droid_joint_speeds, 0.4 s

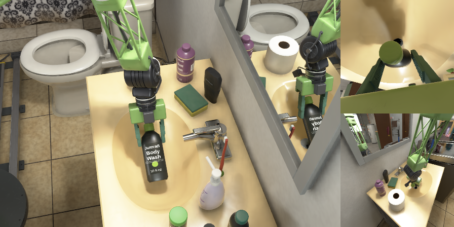R joints -14 56 111 -69 26 -27, 817 85 835, 14 -39 -91, 95 30 2, 67. Torso joints 763. Camera 958 -647 1906, -7 62 -78, 99 12 1

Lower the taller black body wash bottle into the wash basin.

[-0.03, 0.13, -0.04, -0.14, 0.00, 0.12, 0.45, 0.000]
